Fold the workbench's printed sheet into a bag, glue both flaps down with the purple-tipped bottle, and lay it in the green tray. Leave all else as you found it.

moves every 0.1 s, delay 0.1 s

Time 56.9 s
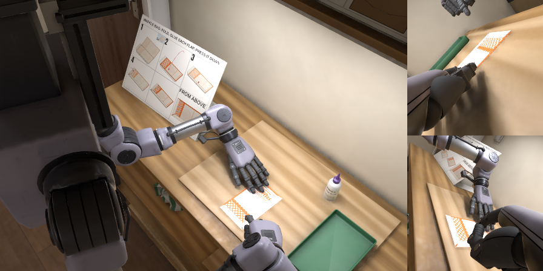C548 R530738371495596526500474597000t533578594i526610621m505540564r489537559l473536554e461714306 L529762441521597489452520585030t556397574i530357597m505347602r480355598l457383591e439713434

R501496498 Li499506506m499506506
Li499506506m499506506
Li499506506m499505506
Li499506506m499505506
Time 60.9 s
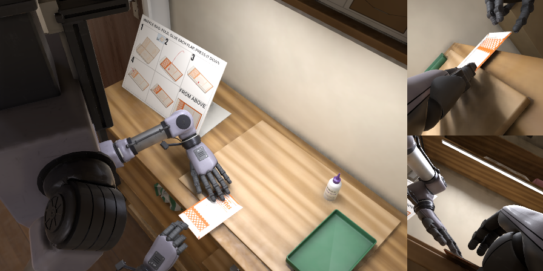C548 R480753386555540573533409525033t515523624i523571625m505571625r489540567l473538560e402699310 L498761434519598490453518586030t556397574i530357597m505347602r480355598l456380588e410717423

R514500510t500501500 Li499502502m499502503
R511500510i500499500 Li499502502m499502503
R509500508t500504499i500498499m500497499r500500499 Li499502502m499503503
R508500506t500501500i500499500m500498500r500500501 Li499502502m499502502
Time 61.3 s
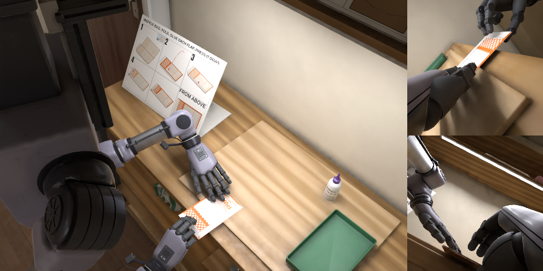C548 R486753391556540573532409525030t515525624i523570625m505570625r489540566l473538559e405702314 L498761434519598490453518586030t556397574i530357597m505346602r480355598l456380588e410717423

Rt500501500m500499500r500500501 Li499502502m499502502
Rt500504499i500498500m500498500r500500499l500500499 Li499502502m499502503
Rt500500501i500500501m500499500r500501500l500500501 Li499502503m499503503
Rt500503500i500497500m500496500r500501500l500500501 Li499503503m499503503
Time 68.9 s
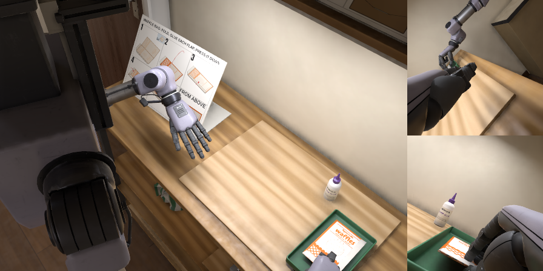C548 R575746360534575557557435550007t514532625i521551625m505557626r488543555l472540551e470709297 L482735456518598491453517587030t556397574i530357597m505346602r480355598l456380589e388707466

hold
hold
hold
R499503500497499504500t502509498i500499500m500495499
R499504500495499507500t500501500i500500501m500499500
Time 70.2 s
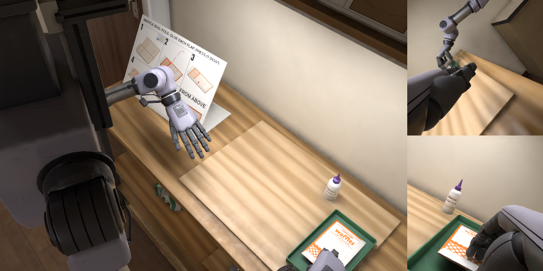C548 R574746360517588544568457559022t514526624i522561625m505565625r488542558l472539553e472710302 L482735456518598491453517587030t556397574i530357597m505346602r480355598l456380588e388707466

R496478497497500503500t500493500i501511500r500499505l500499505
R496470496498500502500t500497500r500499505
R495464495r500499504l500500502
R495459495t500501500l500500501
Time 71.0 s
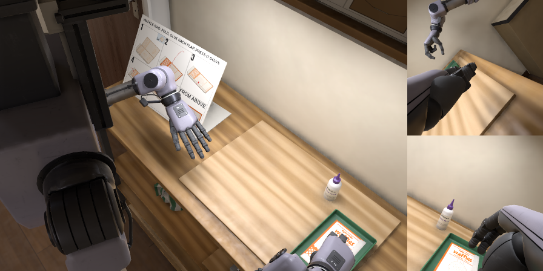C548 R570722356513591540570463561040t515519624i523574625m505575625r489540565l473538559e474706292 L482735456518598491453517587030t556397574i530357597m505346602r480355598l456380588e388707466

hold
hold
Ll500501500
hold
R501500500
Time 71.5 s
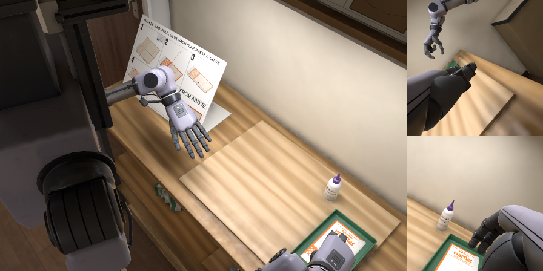C548 R570722356513591540570463561040t515519624i523574625m505575625r489540565l473538559e474705292 L482735456518598491453517587030t556397574i530357597m505346602r480355598l456381589e388707466

Ll499496495
R501499500
hold
hold
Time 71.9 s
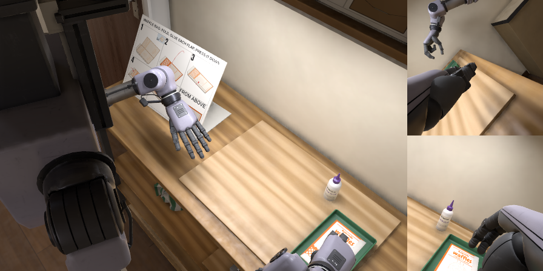C548 R571722356513591540570463561040t515519624i523574625m505575625r489540565l473538559e475705292 L482735456518598491453517587030t556397574i530357597m505346602r480355598l456381589e388707466

hold
hold
hold
hold
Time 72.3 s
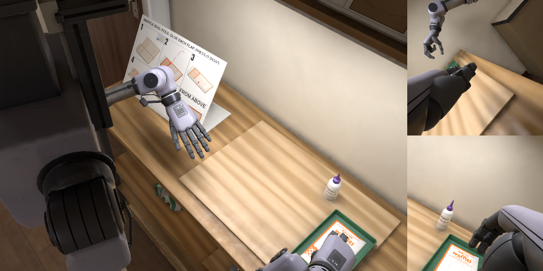C548 R571722356513591540570463561040t515519624i523574625m505575625r489540565l473538559e475705292 L482735456518598491453517587030t556397574i530357597m505346602r480355598l456380588e388707466

hold
hold
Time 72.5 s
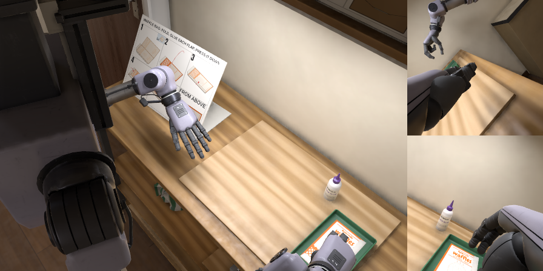C548 R571722356513591540570463561040t515519624i523574625m505575625r489540565l473538559e475705292 L482735456518598491453517587030t556397574i530357597m505346602r480355598l456380588e388707466

hold
hold
hold
hold
hold
hold
hold
hold
hold
hold
hold
hold
hold
hold
hold
hold
Ll500501500
hold
Ll499498497
hold
hold
hold
hold
hold
hold
hold
hold
hold
hold
hold
hold
hold
hold
hold
hold
hold
hold
hold
hold
hold
hold
hold
hold
hold
hold
hold
hold
hold
Ll500501500
hold
hold
Ll499496495
hold
hold
hold
hold
hold
hold
hold
hold
hold
hold
hold
hold
hold
hold
hold
hold
hold
hold
hold
hold
hold
hold
hold
hold
hold
hold
Ll500501500
hold
Ll499498497
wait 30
Ll500501500
hold
hold
Ll499496495
hold
hold
hold
hold
hold
hold
hold
hold
hold
hold
hold
hold
hold
hold
hold
hold
hold
hold
hold
hold
hold
hold
hold
hold
Ll500501500
hold
Ll499498497
done
